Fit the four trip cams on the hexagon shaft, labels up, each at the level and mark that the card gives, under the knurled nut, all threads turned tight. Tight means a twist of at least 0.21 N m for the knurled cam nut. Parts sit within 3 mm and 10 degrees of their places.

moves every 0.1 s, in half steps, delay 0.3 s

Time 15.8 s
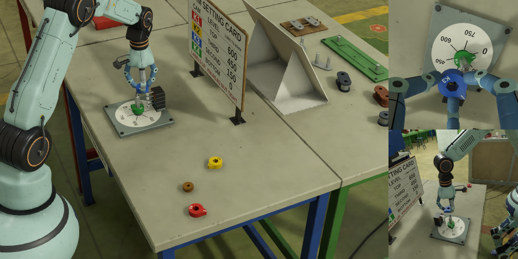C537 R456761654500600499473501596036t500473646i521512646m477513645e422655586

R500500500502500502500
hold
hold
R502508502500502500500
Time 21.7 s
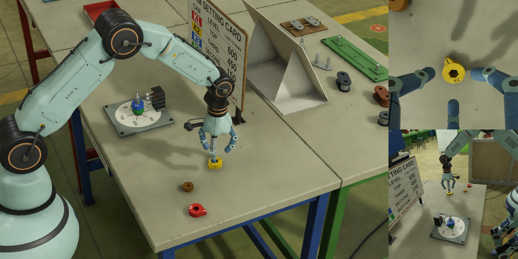C537 R519782591500600500520500598058t500463647i532518646m468518646e456667565

R500524500t500502500i498499500m502498500
R500512500t500509497i489493496m511493496
Rt500504500i496498500m504498500
Rt500503501i498499501
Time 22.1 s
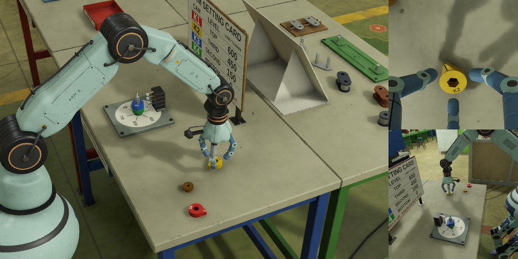C537 R519789591500600500520500598044t500471646i526515646m474515647e458670566

Rt500504499i495497498m506497498
R500498500500498500500t500512495i483490492m517490492
R498482502500496500500t500518491i476486487m524486486
R493458505500494500500t500517492i478488488m522487488
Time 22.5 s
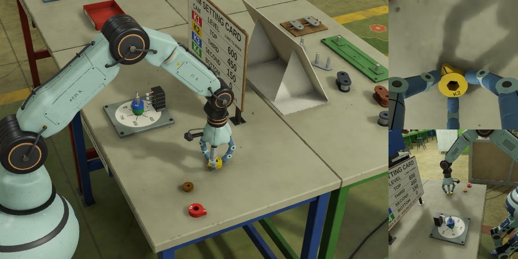C537 R519790591500600500520500598039t500472647i524514646m476514647e458670566

R475436523500482500500
R455428543500466500500t500517493i478487488m523487488
R437432562500450502500t500518492i477486487m524486486
R424444572500438502500t500519492i476486487
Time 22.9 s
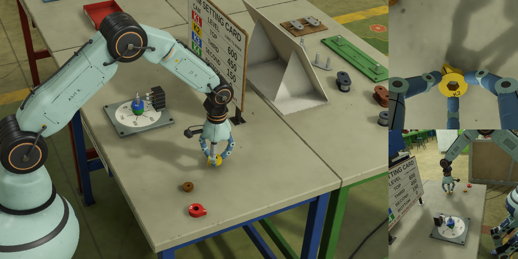C537 R518784592500600500515500599036t500474645i522513645m478513645e454665566

R417456578500432500500
R417462580500430500500
R415466581500428502500
R415470583502428502500
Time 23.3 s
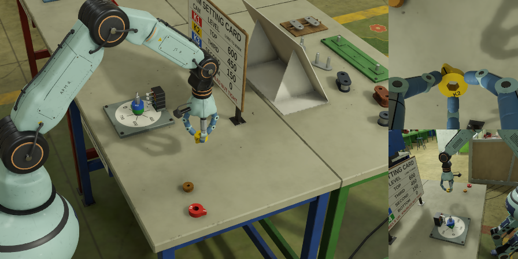C537 R504770606500600500475500597036t500474645i522513645m478513645e441656569

R415478581502430502500
R413482581500430502500
R413488583500428502500
R414492585502430502500
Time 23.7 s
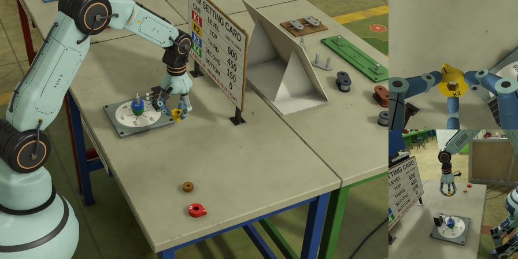C537 R485763625501600500428501569036t500474645i522513645m478513645e431652574

R417496582502438502500
R424500574502450500500
R442502556502466500500
R462502536500480502500
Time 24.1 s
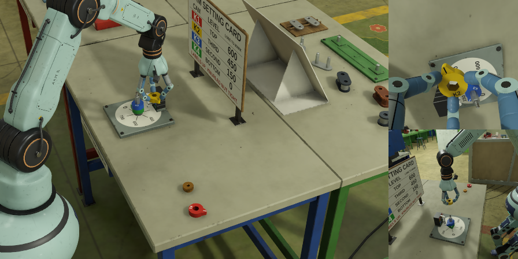C537 R465760644500600499402500522036t500474645i522513645m478513645e424653581

R482500518500490502500
R495500506
hold
hold
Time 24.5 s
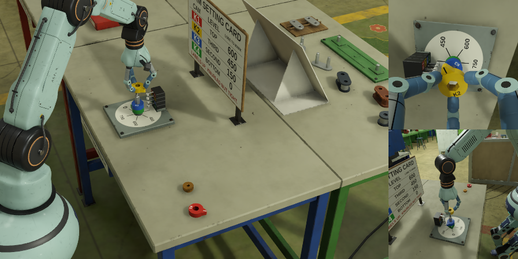C537 R454761655500600499400500497036t500474645i522513645m478513645e421656586

R502510502502502500500
R502518502
R502524500
R500524500
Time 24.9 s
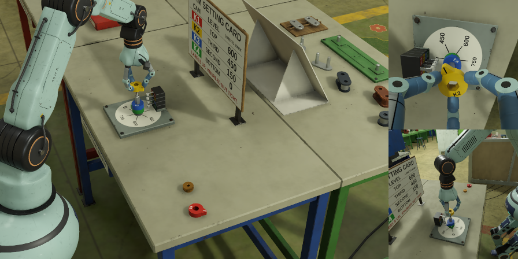C537 R454761655500600500400500498036t500474645i522513645m478513645e422656586

R500524500
R500522500
R500518500
R500516500
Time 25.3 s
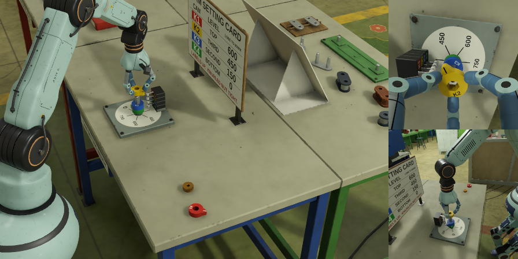C537 R454766655500600500400500498036t500474645i522513645m478513645e423658588

R500518500
R500522498
R500524498
R500524500
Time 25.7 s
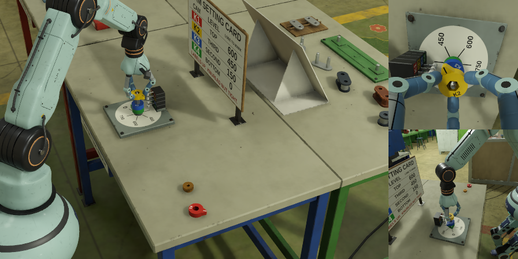C537 R454770655500600500400500498036t500474645i522513645m478513645e423659590

R500518500
R502510500
hold
R500502498
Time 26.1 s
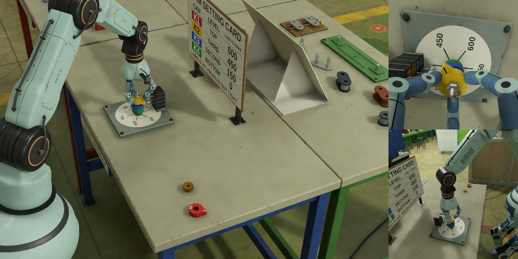C537 R454775655500600500400500498036t500474645i522513645m478512645e424661592

hold
hold
R500500500t500509497i488493495m513493495
Rt500499500i499500500m501500500
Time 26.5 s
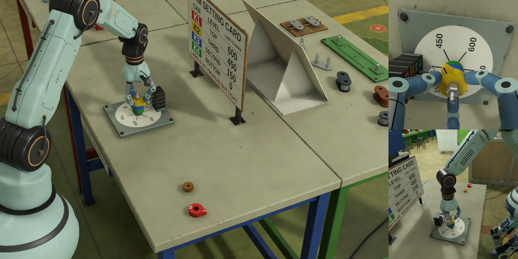C537 R454776655500600500400500498036t500474645i522513645m478513645e424661592

Rt500498500i502501500m498501500
Rt500496500i503502500m497502500
Ri503501500
Ri502501500m498501500
R500496500t500501500i501500500m499500500
R500476500t500500501m499500500
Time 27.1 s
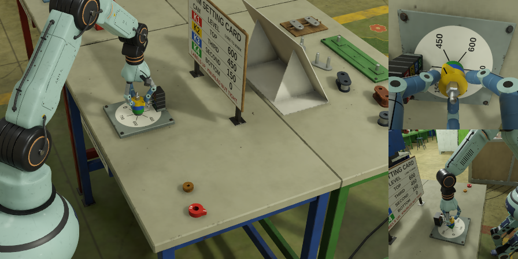C537 R454776655500600500400500498043t500470646i525515645m475515646e424661592

R500454500t500494501i506503501m495503501
R500438498m494504501
R505434490500504500500
R516448464500510500500
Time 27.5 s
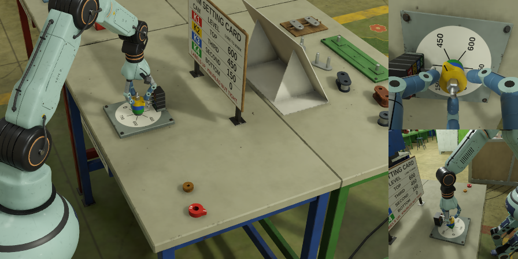C537 R454769655500600500400500498050t500467647i528516646m472516646e423659590

R529470433500516500500t500499500
R542490406500526500500
R548506389498534500500
R551514383498540500500
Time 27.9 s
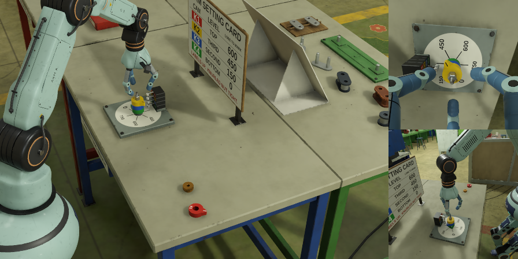C537 R459759645500600501400500508057t500463647i531518646m468518647e422652581

R551516381498542500500
R551518381498544500500
R551518383498544500500
R551518385498544500500
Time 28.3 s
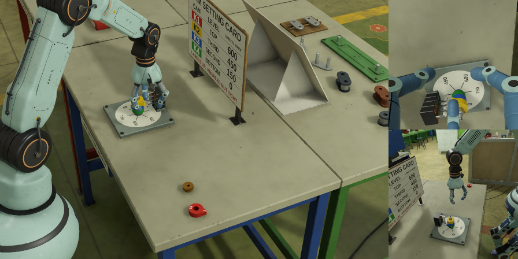C537 R470762618500600501407500538058t500463647i532518646m468518647e424646568

R551520383498546500500
R553520383498546498500
R553518383498544498500
R553518383498544500500
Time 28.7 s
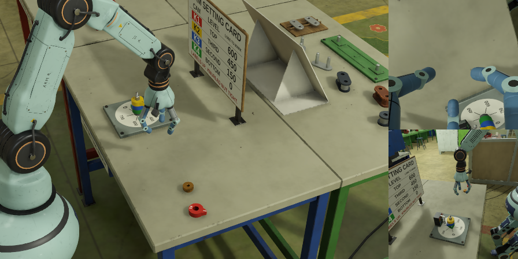C537 R481767592500600501426499567058t500463647i532518646m468518647e427644559

R553520385498544500500
R553524385498542500500
R551526385496540500500
R550530391496534500500
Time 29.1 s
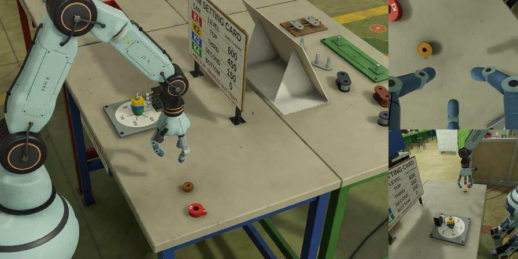C537 R492771566500600501452499588058t500463647i532518646m468518647e432645552

R545534400498526498500
R534534425498518498500
R521528454498512500500
R512516479
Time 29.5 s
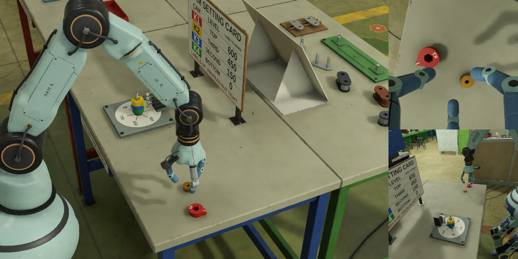C537 R501777545500600501472499596058t500463647i532518646m468518647e442649544

hold
hold
hold
R500512500500498500500
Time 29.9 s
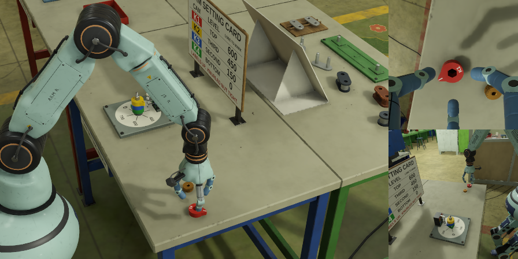C537 R504781539500600500478500597058t500463647i532518646m468518647e447652542

R500524500500496500500
R502532500
R502536500500498500500t500506500i495497500m506497500
R500532500t500503499i497499499m503498499
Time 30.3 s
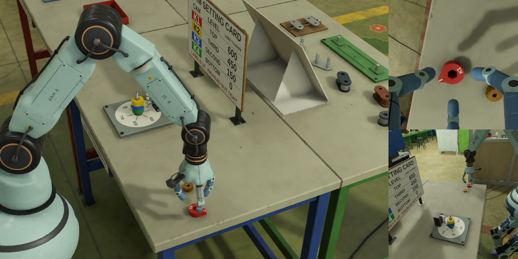C537 R504783539500600500476500597058t500463647i532518646m468518647e448653542

R500524500t500510497i488493496m512493496
R498512500t500505500i496498500m504497500
Rt500503501
R500500500t500499501i501500501m500500501
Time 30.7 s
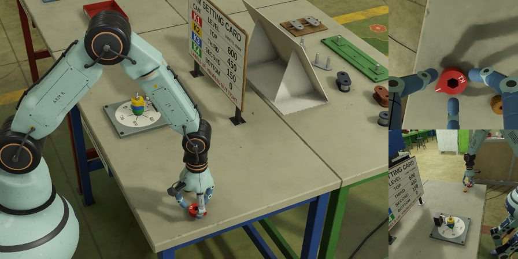C537 R504790539500600500475500597042t500470645i525514645m475514645e453657542

Rt500510497i487492495m513492495
R500496500t500519492i476486488m524486488
R500478502t500522491i473485486m527485485
R495456510500504500500
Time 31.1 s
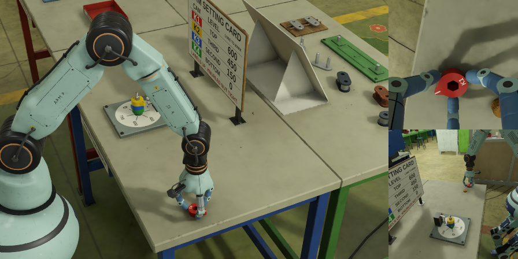C537 R504790539500600500475500597037t500472646i523513645m477513646e453657542

R484440535500510500500t500521491i475486486
R473432563500518500500t500520491m525486486
R462440590500526500500i476485487
R454454606500534500500t500519492i477486487m524487487
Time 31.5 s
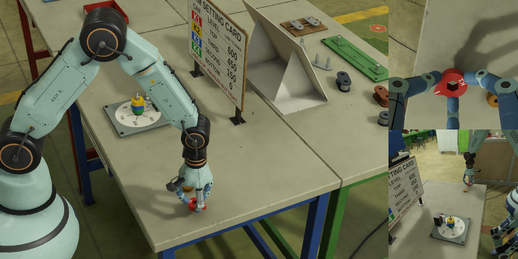C537 R502780544500600500481500598036t500473646i522513645m478512645e447652544

R452468611500540502500
R449474615500542502500
R449478615502544500500
R449478615502546500500
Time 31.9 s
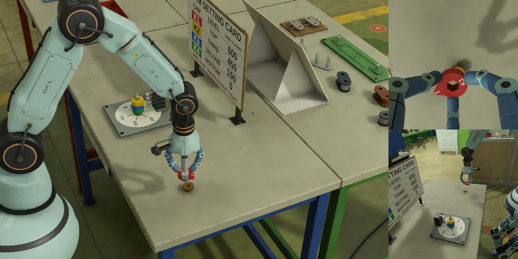C537 R492770568501600499508501600036t500473646i522513645m478512645e434645551

R451480615502546502500
R451480619502546502500
R451480617502544502500
R451480617502544500500
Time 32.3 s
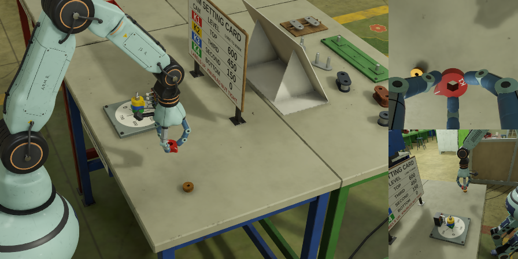C537 R482766590501600499537501593036t500473646i522513645m478512645e427644558

R451484617502546500500
R449488617502546502500
R449492619502542502500
R451496619502540500500
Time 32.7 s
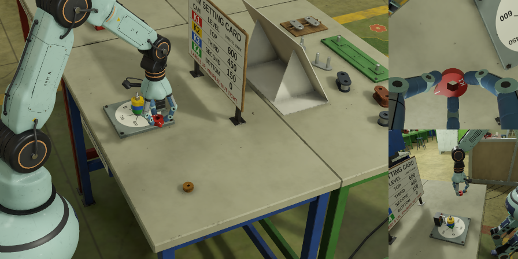C537 R470761620501600499570500572036t500473646i522513645m478512645e424645566

R453500616502534500500i478485488m523487488
R454504608502528500500
R463506584502520502500
R476504558502510502500
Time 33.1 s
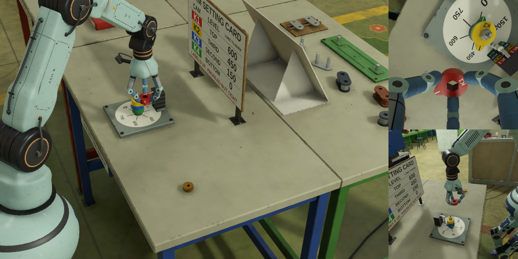C537 R460760642501600499586500552036t500473646i522513645m478512645e423651579

R489502531502504500500
hold
hold
hold
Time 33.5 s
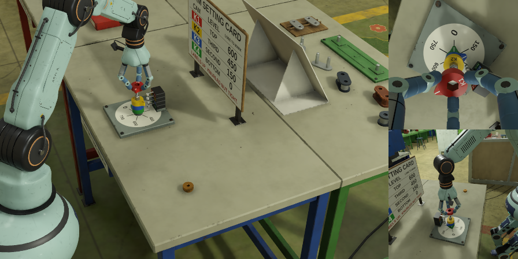C537 R454761656500600499590500543036t500473646i522513645m478512645e422656587

R500510498502502500500
R498518496
R498524496
R500526498
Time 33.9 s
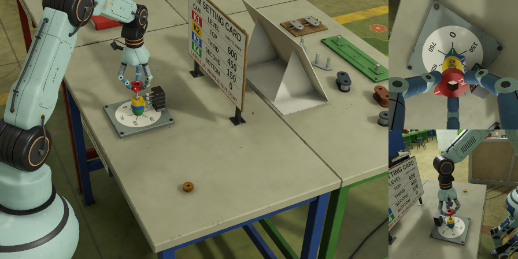C537 R454762656500600500591500542036t500473646i522513645m478512645e422656587

R502524500
R500520500
R500518500
R500516500
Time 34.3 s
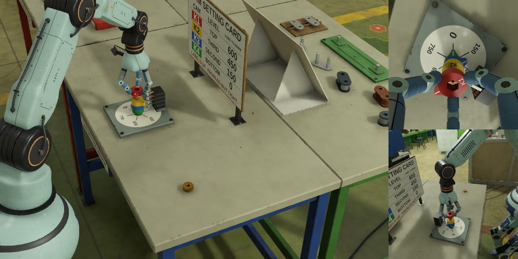C537 R454767655500600500591500542036t500473646i522513645m478512645e423658588

R500518500
R500520500
R500512500t500519492i477487488m521487489
hold
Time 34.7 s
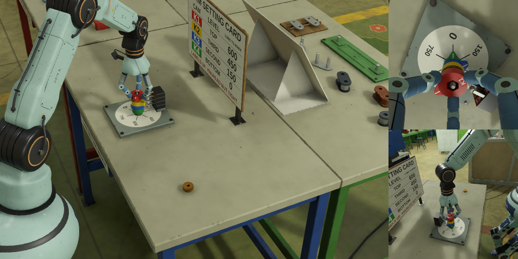C537 R454771655500600500591500542036t500473646i523512645m479512645e423659590

hold
Rt500514495i482489492m516490492
R500500500t500505499i494496498m506496498
Rt500499500i501500500m499501500
Rt500497500i503502500m497502500
Rt500496500i504502500m496502500
hold
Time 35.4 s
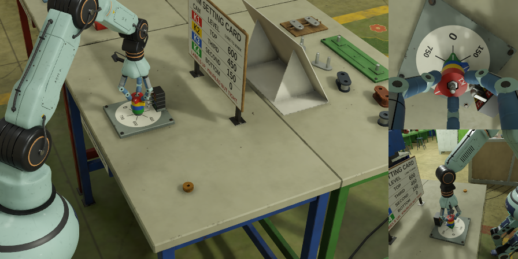C537 R454772655500600500591500542039t500471646i524513646m477513646e424660590

Ri502501500m497502500
R500488500t500501500i500501500m499501500
R500466500t500501500
R503450494500496500500t500500501i500501501m499500501
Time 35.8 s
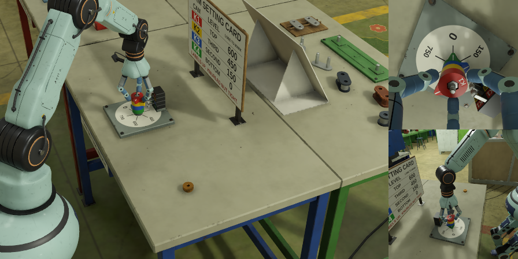C537 R454772655500600500591500542046t500468646i527515646m474515646e424660590

R508448485500490500500
R520460460500480500500t500499500
R536480427500466500500
R549498403500452500500
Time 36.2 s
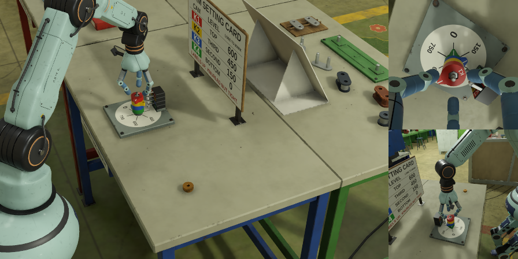C537 R455763654500600501589500545047t500468647i527516647m472516647e422656586

R552512389498442500500
R555518385498436500500
R554520387500432500500
R554522387500432500500
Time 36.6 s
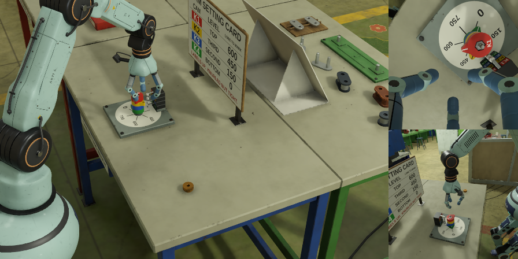C537 R465762634500600501569500573048t500468647i527516647m472516647e424649575

R555524385498432500500
R555524385498432498500
R555524385498432498500
R557526385498432498500
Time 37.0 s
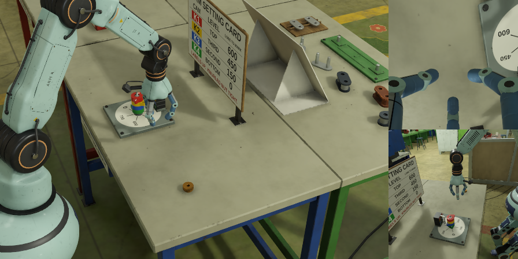C537 R478767605499600501517499599048t500468647i527516647m472516647e427646565

R556528387498434500500
R554532391498438500500
R549536397498446498500
R541536414498460498500
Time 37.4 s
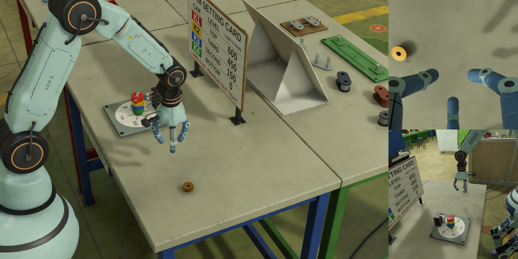C537 R490773580499600501467499594048t500468646i527516647m472516647e434647557

R528532443498474500500
R517524470498486500500
R507512489
hold
